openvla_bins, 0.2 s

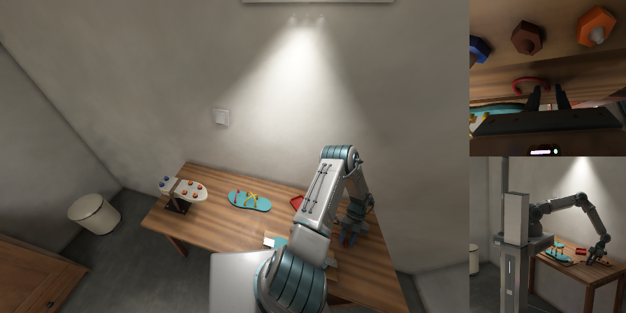R 527 408 742, -24 96 10, 93 26 -26, 29. Base. Camera 825, 0 -72 -70

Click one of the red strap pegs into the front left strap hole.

128 128 128 128 128 128 0 128 128 128
